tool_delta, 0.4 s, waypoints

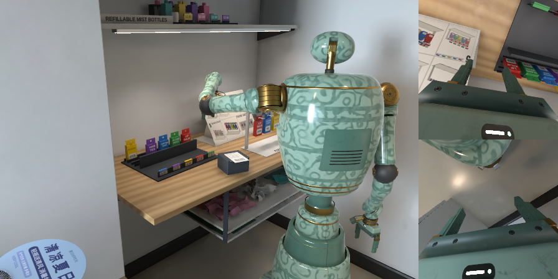R 793 1032 1395, 0 100 0, -27 0 96, 110. L -2 489 1803, -13 99 11, -69 -1 -72, 66. Base. Camera 1500, 0 33 94, 100 -1 0

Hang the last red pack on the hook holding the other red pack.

R500500500 L500500500 B487574500
